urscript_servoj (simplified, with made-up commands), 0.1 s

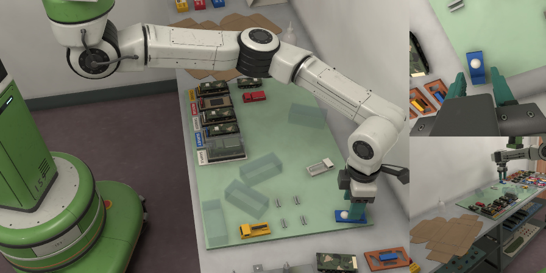R joints -25 80 95 55 -85 -80 140, 939 -65 60, -1 0 -100, -16 99 0, 46. Torso joints 313. Base. Camera 802 -723 935, -22 67 -71, 97 23 -8
servoj([-0.4425, 1.3910, 1.6596, 0.9574, -1.4780, -1.4027, 2.4454])
rq_move(132)
set_torso([0.313])
set_base([0.000, 0.000, 0.0000])

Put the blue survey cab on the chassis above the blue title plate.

servoj([-0.4340, 1.3778, 1.6601, 0.9424, -1.4640, -1.3833, 2.4834])
set_base([0.000, 0.000, -0.0001])
